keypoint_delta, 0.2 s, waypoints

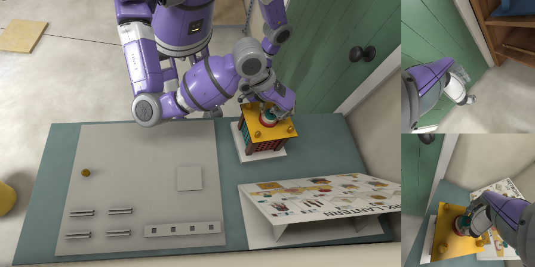R 222 562 368, 1 100 0, 96 -1 -28, 28, tips 15 24 124, 24 67 125, 6 68 125, -10 43 56. L 321 1101 722, -8 100 2, -97 -8 24, 40, tips 15 -19 124, 21 -74 125, 4 -74 125, -12 -75 122. Base. Camera 1572, 2 89 46, 100 -2 0

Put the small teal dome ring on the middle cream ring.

R500500500495500501505500499t500497500i500504500m500503500r500499500 L500500500496500501504500499t500500500m500500500r500500500 B500500500
